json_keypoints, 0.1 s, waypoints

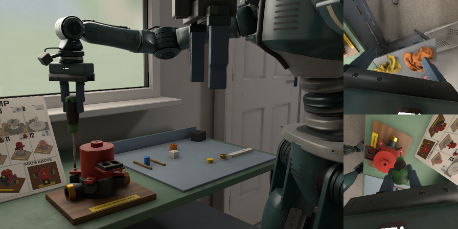R 600 -194 254, 0 0 -100, 91 -41 1, 31. L 345 282 365, 0 0 -100, 0 100 0, 110. Base. Camera 451 739 393, -12 -98 -17, -99 13 0
{"right": {"points": [599.9, -194.0, 373.7, 577.2, -183.8, 253.6, 623.7, -204.7, 253.8]}, "left": {"points": [345.4, 282.4, 484.7, 345.3, 347.3, 364.7, 345.4, 217.3, 364.7]}, "base": [0.0, 0.0, 0.000]}

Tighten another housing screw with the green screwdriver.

{"right": {"points": [601.2, -195.2, 378.4, 580.9, -193.6, 258.3, 622.7, -197.1, 258.5]}, "left": {"points": [345.2, 282.4, 484.4, 345.1, 347.4, 364.4, 345.2, 217.4, 364.4]}, "base": [0.1, -0.3, 0.000]}
